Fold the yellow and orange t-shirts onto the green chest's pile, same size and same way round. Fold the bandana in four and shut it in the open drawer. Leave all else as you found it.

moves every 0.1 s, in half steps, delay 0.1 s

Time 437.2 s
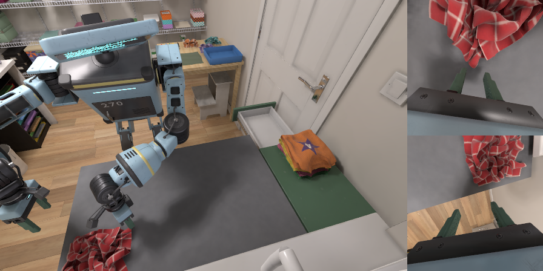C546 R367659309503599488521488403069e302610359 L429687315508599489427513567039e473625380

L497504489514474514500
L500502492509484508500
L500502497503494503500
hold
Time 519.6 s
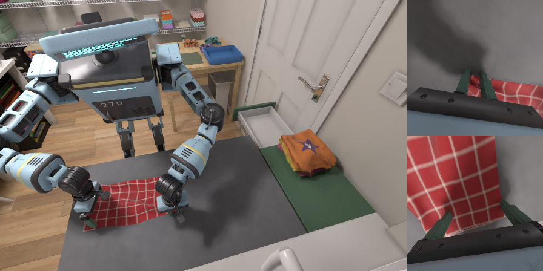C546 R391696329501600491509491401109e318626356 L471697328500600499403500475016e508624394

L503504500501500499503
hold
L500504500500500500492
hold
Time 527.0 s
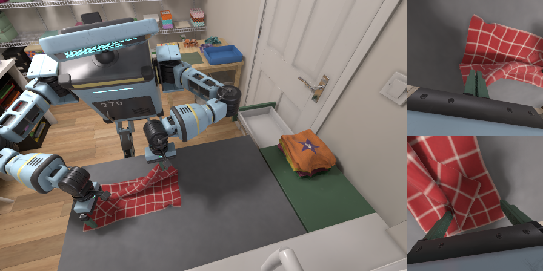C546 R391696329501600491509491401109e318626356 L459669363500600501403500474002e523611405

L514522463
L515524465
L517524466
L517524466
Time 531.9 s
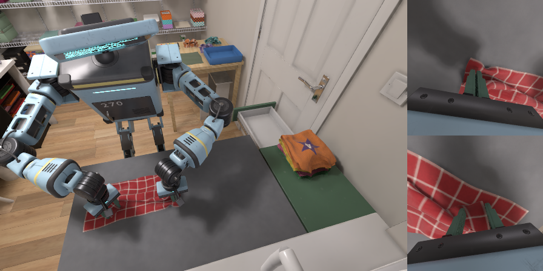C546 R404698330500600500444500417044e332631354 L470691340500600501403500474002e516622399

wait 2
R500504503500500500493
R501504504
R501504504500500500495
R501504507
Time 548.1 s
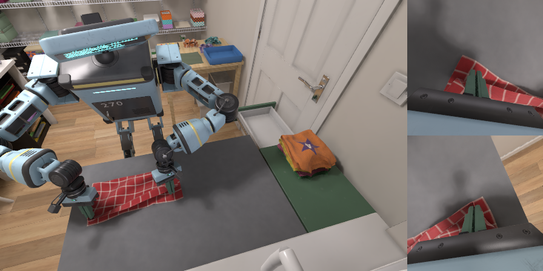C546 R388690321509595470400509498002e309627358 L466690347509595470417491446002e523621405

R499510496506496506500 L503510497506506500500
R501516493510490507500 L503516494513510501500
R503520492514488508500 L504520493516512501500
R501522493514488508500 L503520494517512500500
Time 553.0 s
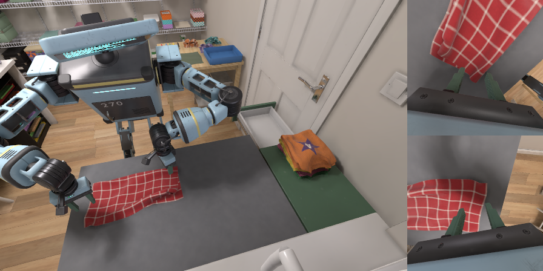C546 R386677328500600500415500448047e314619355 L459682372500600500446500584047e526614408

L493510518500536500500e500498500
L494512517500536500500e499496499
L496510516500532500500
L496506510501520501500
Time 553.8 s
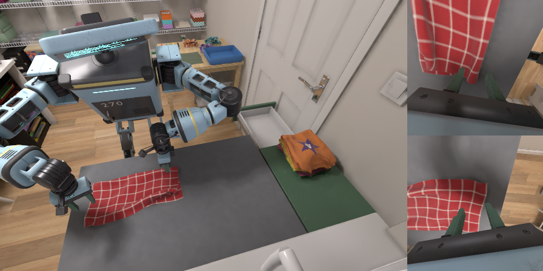C546 R386677328500600500415500448047e314619355 L457685377500600500480500598047e526615408

L500526500504500501500
L500532500507500501500
L500530500507498501500
L500530500507498501500
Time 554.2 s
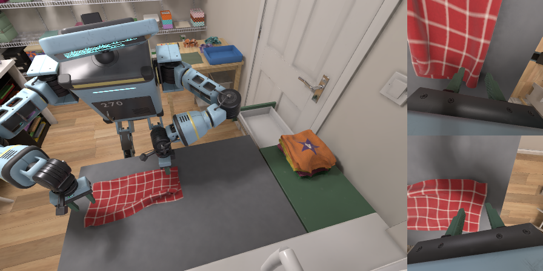C546 R386677328500600500415500448047e314619355 L457691377499600504480495598047e525617408

L500530500506500500500
L499518499
hold
L500500500
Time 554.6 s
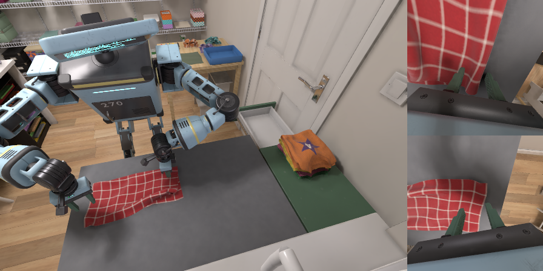C546 R386677328500600500415500448047e314619355 L457695377499600508479492598047e524620407

L501500501501500501490
hold
hold
L499500501
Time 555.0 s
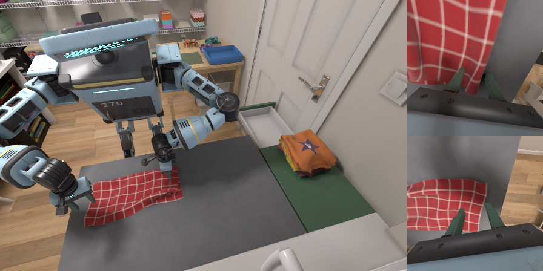C546 R386677328500600500415500448047e314619355 L457695377498600508479492597047e524620407

hold
hold
L500500500500500500491
hold
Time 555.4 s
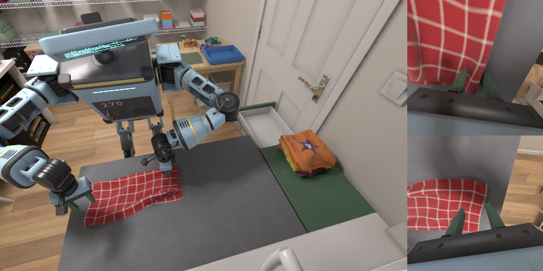C546 R386677328500600500415500448047e314619355 L457695377498600508479492597030e524620407

L500500500500500500490
L500500503
hold
hold
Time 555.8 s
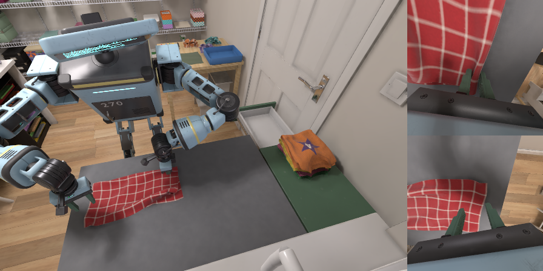C546 R386677328500600500415500448047e314619355 L457695378498600508479492597018e524620407

L500500500500500500491
hold
L499500501
hold
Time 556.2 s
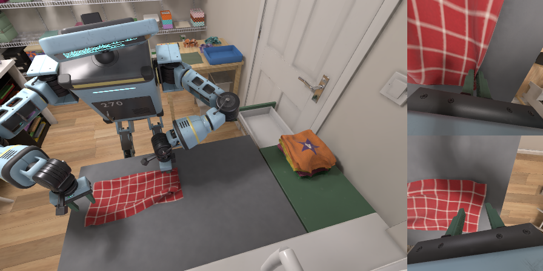C546 R386677328500600500415500448047e314619355 L457695378498600508479492597008e524620407

hold
L500500500500500500495
hold
L501500501
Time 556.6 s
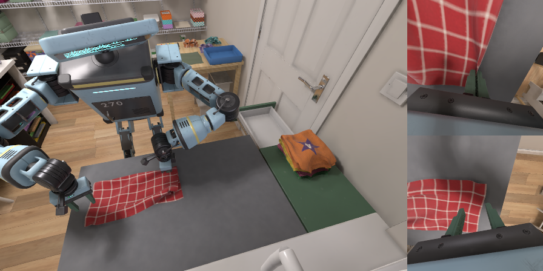C546 R386677328500600500415500448047e314619355 L457695378498600508479492597002e524620407

hold
hold
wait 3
L497496506490500499500
L497494511483500497500
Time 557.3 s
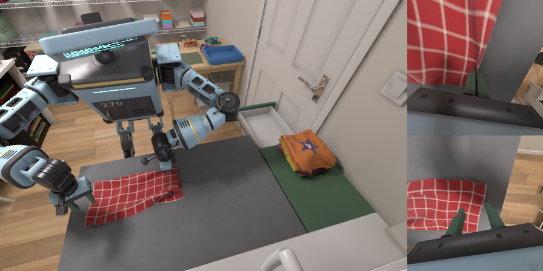C546 R386677328500600500415500448047e314619355 L457695379499600506479494598002e524620408

R500500500 L497494514479500496500
L497498514479500496500
L496500516479500496500
L496502516480500497500
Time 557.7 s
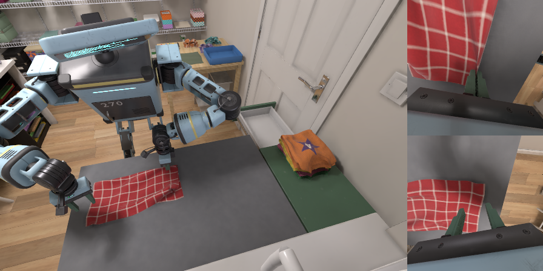C546 R386677328500600500415500448047e314619355 L456694382502599490479510597002e526621410

L497506514482500496500e501504501
L499508513484500496500
L499504507489500497500
hold
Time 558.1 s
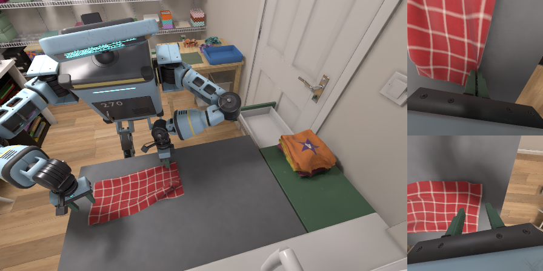C546 R386677328500600500415500448047e314619355 L456695384504597478480522595002e526622410

hold
L500500506503500500511
L499500510503500500517
L499500510
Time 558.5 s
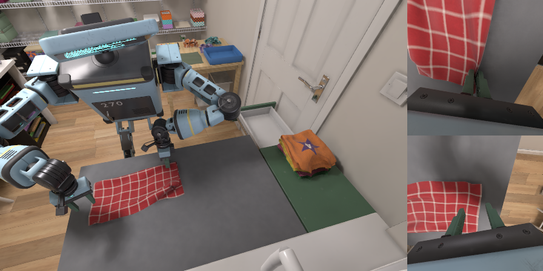C546 R386677328500600500415500448047e314619355 L456695385505598479480522595015e526622410

L499500510500500500507
L499498510
L497494508503500500506
L499472507506500500500
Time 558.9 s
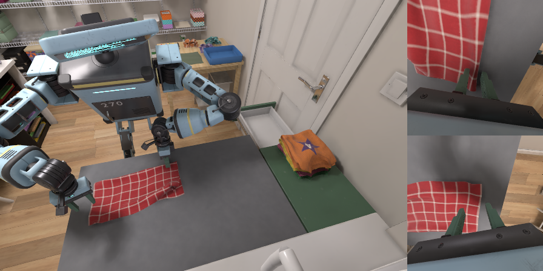C546 R386677328500600500415500448047e314619355 L455695387505598479480521596032e526623410

L499450504510500501505
L503448489513500504500
L508458469514500503503
L512470453511500503500
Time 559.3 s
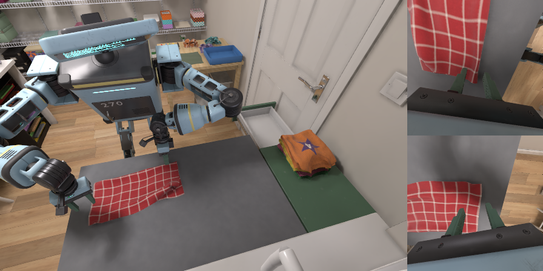C546 R386677328500600500415500448047e314619355 L456685385503599488479512597040e527616410

L512480445508500503503
L514488441507500501500e491482489
L514490438507500501500
L514494441510500501500
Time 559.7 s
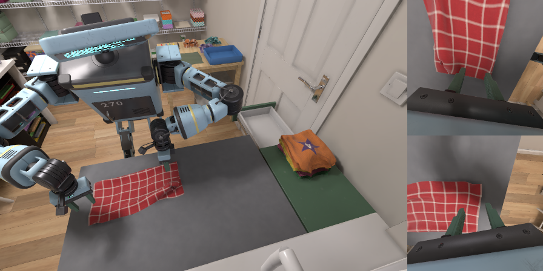C546 R386677328500600500415500448047e314619355 L459681372501600494479506598043e526612408

L514498441511500503503
L514502441511500503500
L514502441513500501500
L511502441513500501500
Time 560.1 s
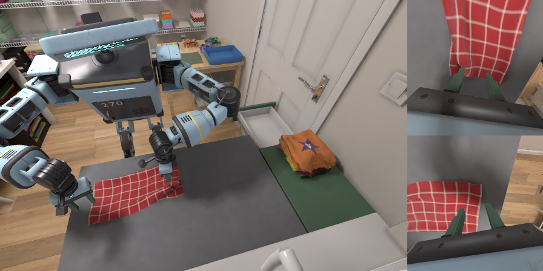C546 R386677328500600500415500448047e314619355 L462681360499600504479496598046e522613404

L511504441514500503504
L512508442514500503500e464502468
L511510446511500503500
L507506465
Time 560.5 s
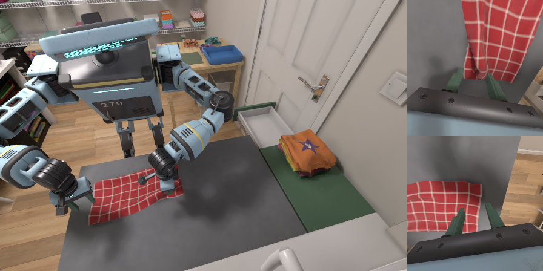C546 R386677328500600500415500448047e314619355 L464683349497599513479486597050e517614399

hold
L500498500500500500500
hold
hold
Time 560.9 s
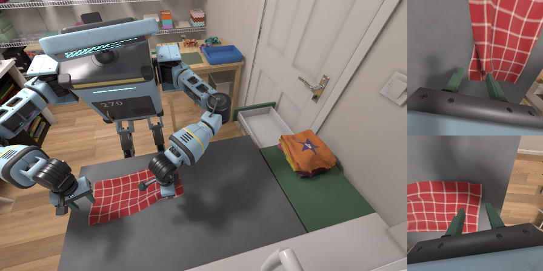C546 R386677328500600500415500448047e314619355 L465683346497599515480484597050e514614396

L494502517497488497500
L489502534493476496497
L487500541493472496500
L486500540493470496500
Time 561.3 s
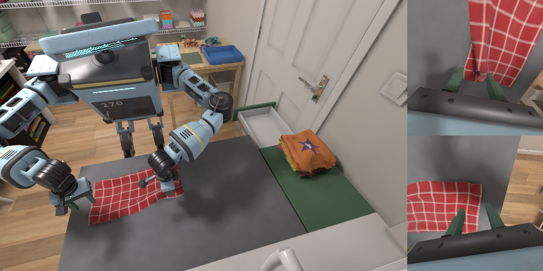C546 R386677328500600500415500448047e314619355 L463683351497599511469488594047e516614398

L487502535493468496500
L490502533493468496497
L490502530493468496500e510496510
L492504525493468496500e507494507
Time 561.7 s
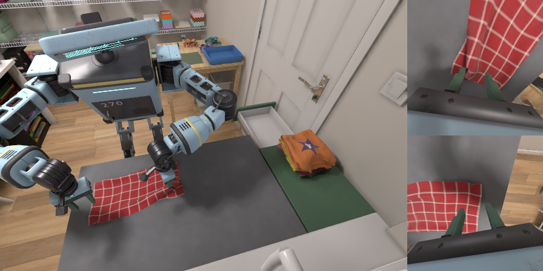C546 R386677328500600500415500448047e314619355 L460684359499600504445496583044e520614402

L493502518493470496500e504498504
L496504513493470496500e503502503
L499512507493474496500e501504501
L500522503494482497497
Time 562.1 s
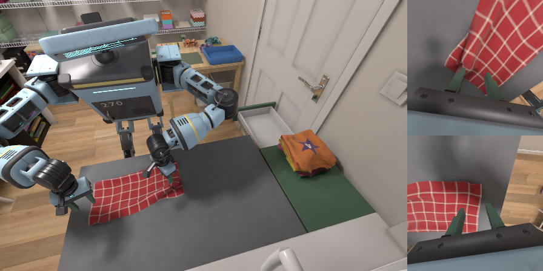C546 R386678328500600500415500448047e314619355 L459685362502600499428502569044e521614403

L500532500499490499500
L500540500
L500544500
L500542500
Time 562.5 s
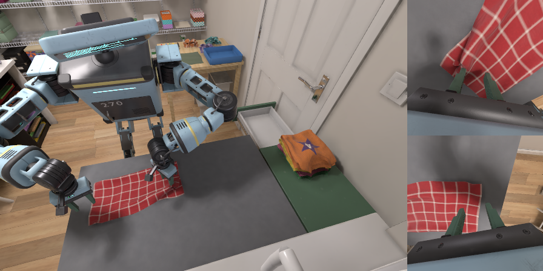C546 R386677328500600500415500448047e314619355 L459692362503600498425503566041e521617403

L500526500
hold
hold
hold
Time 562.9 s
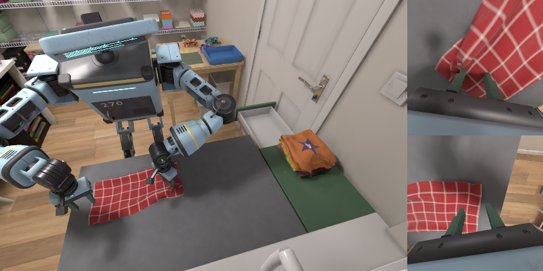C546 R386677328500600500415500448047e314619355 L459696362503600498425503566041e520620403

hold
L500500500499500501500
L499502501
L499504501
L500504500
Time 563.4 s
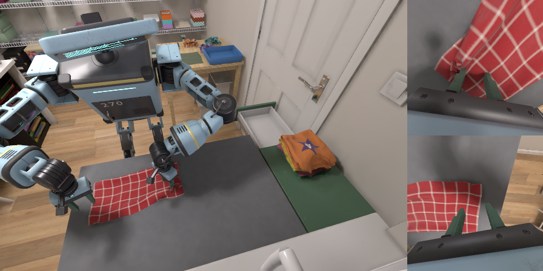C546 R386677328500600500415500448047e314619355 L459696362502600497425503566041e520620403

L501504499501502501508
L503504497
L506504494500500500514
L507504496
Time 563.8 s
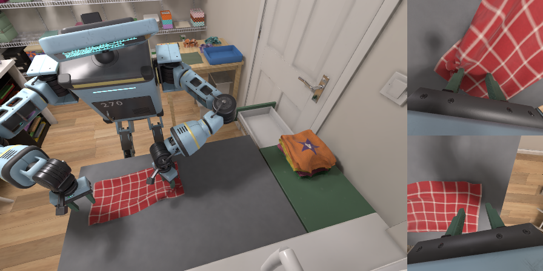C546 R386677328500600500415500448047e314619355 L460697361502600498426503567055e520620403

L508504494501500501507
L508504494
L507504493500500500507
L507504493
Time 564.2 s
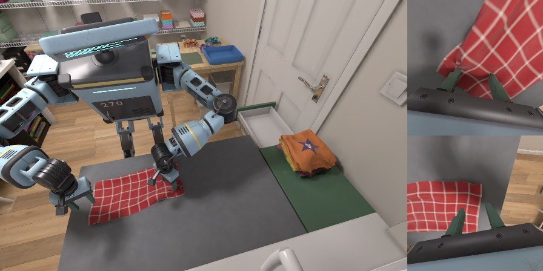C546 R386677328500600500415500448047e314619355 L461697361501600498426501567068e521620404

L508504494500498500507
L508504494
L508504494500500500508
L508504494
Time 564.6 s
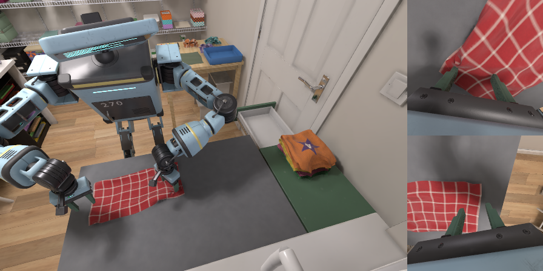C546 R386677328500600500415500448047e314619355 L462697359501600498425502566081e521620404

L510504493501500501507
L510504493
L508504494501500499507
L508504494
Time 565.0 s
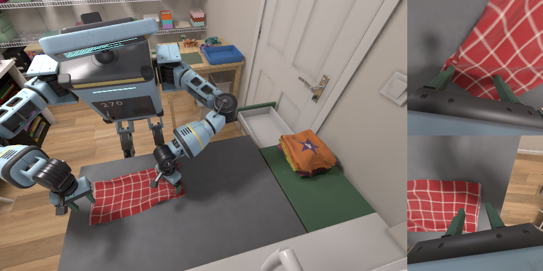C546 R386677328500600500415500448047e314619355 L463697358500600498425501566095e521620404

L508504494501500501507
L508504494
L508504494500500500507
L508506494
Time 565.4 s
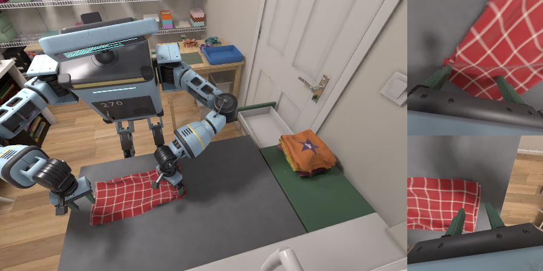C546 R386677328500600500415500448047e314619355 L465697357500600498425501567109e522620404

L507504496
hold
hold
hold
L503482500504498501496
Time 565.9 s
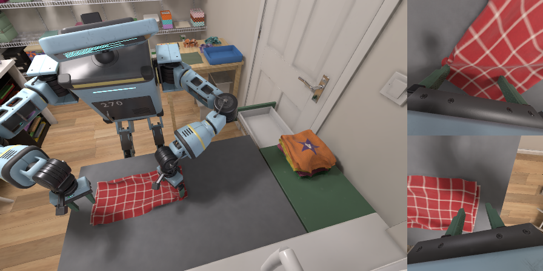C546 R386677328500600500415500448047e314619355 L465697356500600498425501567109e522620404

L501458499504500501490
L501446496506508503489
L500448494507518504490
L500450492507524507500
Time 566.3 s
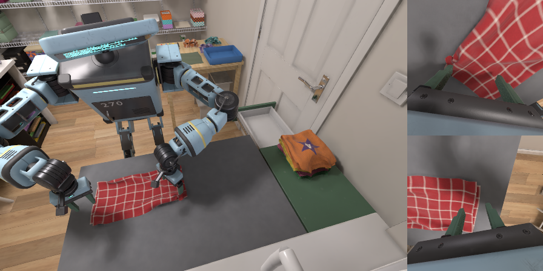C546 R386677328500600500415500448047e314619355 L466689356499600501427499568098e522617405

L500450486507528507491
L501452482507528504500
L500456480506526506500e490476487
Re501494499 L500474489504514504500
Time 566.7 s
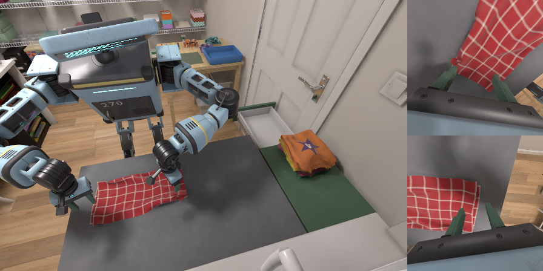C546 R386677328500600500415500448047e314619355 L466679353496600507441492581080e522613403

L501492496501504501500
L500500500
hold
L500500500
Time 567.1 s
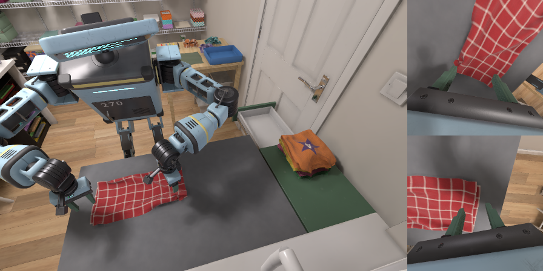C546 R386677328500600500415500448047e314618355 L466675352494599509447489584080e521611402

hold
R500500497 L486500506499494499496
R501500496500504500500 L460498514499480496500
R500500494500508500500 L442498519499470496497
R499502493500508500500 L436498519496468496500
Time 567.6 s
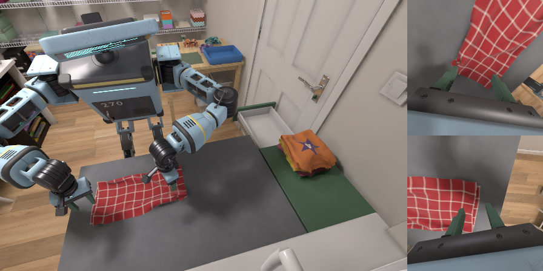C546 R386677327500600500414500449047e314618355 L460675354495600508439491579073e519610400

R501502493500508500500 L434500519496468496496
R503502494500508500500 L434500516496468496500
R503502494500508500503 L434500516496468496496
R501502493500508500500 L434498516497468497500e457494469
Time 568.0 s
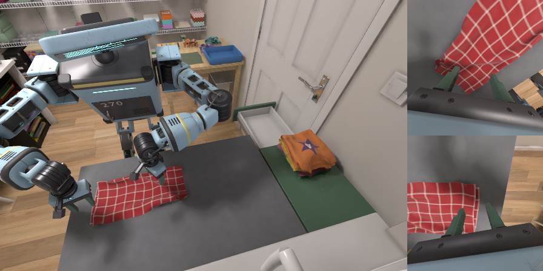C546 R386678326499600500411500455047e315618355 L446675357497600503422496562065e511611394

R501502493500508500500 L434500513499468496497e453492468
R503502494499508499500 L432500512497466494500
R503502494500508500500 L431500510496466496500
R503504494500510500500 L429500509496468499500
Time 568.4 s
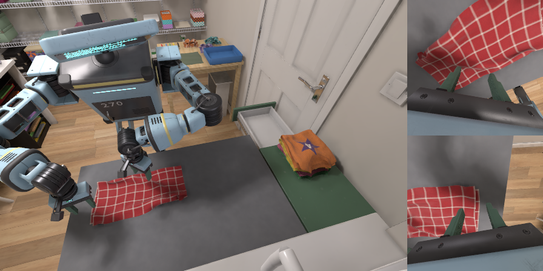C546 R387678325500600500409500459050e316619355 L433675360500600501410499544062e503610389

R503504494500510500500 L428504507497468500496
R503504494503510500500 L425506505496468501500
R506506494503510500503 L422508502496468501500e431504476
R506508494501510501500 L421510500497468500500e428504479
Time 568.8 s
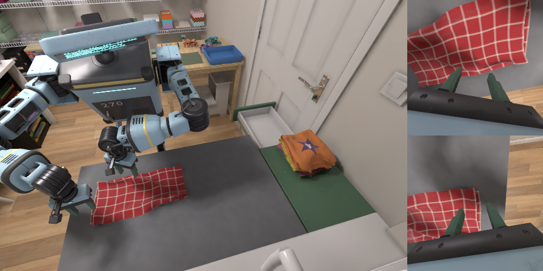C546 R387679323500600501406500466050e317619354 L417675361501600498402501521058e490611383

R506508494501510501500 L422512499497468500496e429508483
R504508496501510499500 L424516500496466501500e426514486
R504512496501510499500 L425518499496466501500e428514490
R504512496501510501500 L428518499496468501500
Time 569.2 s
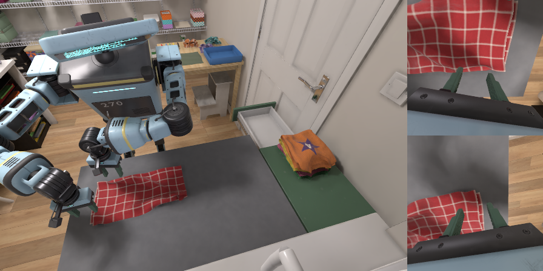C546 R389681322499600502404500473053e319620354 L401678361501600496400501497054e474613379

R507522496501508501500 L432530498496476501496
R507540499500504500500 L441552497499488501500
R504540501 L456550499
R501520501 L480526500
